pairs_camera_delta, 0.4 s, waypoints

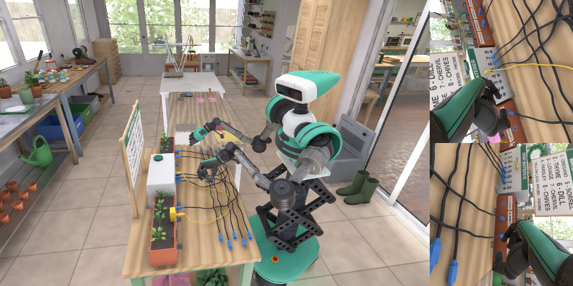R -150 7 1581, -60 51 62, -50 37 -79, 12, tips 18 27 107, 17 66 108, 6 43 74, -10 40 66, -21 39 60. L -57 193 1170, -40 89 -22, 73 15 -67, 13, tips 17 -27 107, 17 -67 108, 6 -44 74, -10 -40 66, -21 -40 59. Base. Camera 864, 3 -87 -49

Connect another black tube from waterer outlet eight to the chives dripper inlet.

R: position x=+37 y=+3 z=+23 rotation rx=-2.5 ry=+20.2 rz=+9.9 grip=+1 thumb thumb_x=+0 thumb_y=+0 thumb_z=+1 index index_x=+0 index_y=+0 index_z=+0 middle middle_x=+0 middle_y=+0 middle_z=+0 ring ring_x=+0 ring_y=+0 ring_z=+0 little little_x=+0 little_y=+0 little_z=+0 | L: position x=+46 y=+72 z=-101 rotation rx=+7.5 ry=-25.2 rz=-10.3 grip=-1 thumb thumb_x=+1 thumb_y=+0 thumb_z=+0 index index_x=+0 index_y=+0 index_z=+0 middle middle_x=+0 middle_y=+0 middle_z=+0 ring ring_x=+0 ring_y=+0 ring_z=+0 little little_x=+0 little_y=+0 little_z=+0 | base forward=+0 left=+0 turn_left=+0.0
